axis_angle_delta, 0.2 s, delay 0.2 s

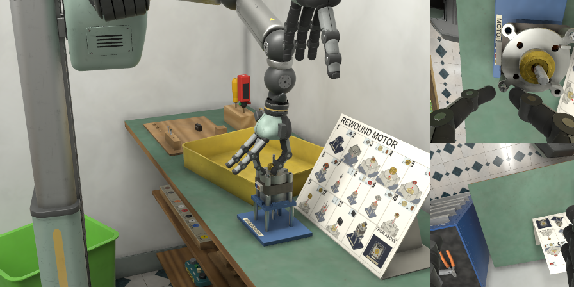R 362 -561 1348, 0 0 -100, 0 100 0, 126, tips 0 -75 145, 23 74 147, 0 74 147, -23 74 147. L 418 -127 987, -12 1 -99, 99 12 -11, 13, tips 0 16 145, 23 -99 132, 0 -15 146, -23 -99 132. Base. Camera 13 -1437 1528, 19 93 -32, 98 -21 -3

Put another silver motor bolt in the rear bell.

right rotation: -1.00 -0.05 0.00 0.1
left position: 0.0 0.0 2.1; gripper: 1.5; thumb: 0.0 0.1 0.0; index: 0.0 -0.3 -0.3; middle: 0.0 0.0 0.0; ring: 0.0 -0.3 -0.3
base: 0.0 0.0 0.0
